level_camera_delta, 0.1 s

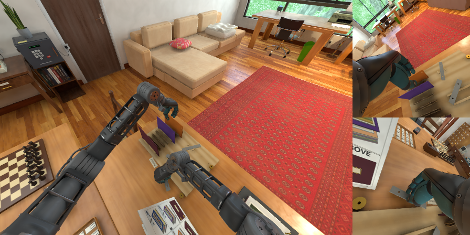R -65 781 232, 8 99 8, -96 10 -26, 6, tips 15 35 124, 24 54 125, 6 59 125, -10 41 59. L -30 535 481, -3 100 -5, -74 -6 -68, 20, tips 15 -29 124, 24 -64 125, 7 -64 125, -10 -41 65. Base. Camera 817, 0 75 66, 100 0 0

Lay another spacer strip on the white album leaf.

R519475491499505501494t501505499i499498499m500499499r500500500 L500500500500500500501t500500500m500500500r500500499 B500500500
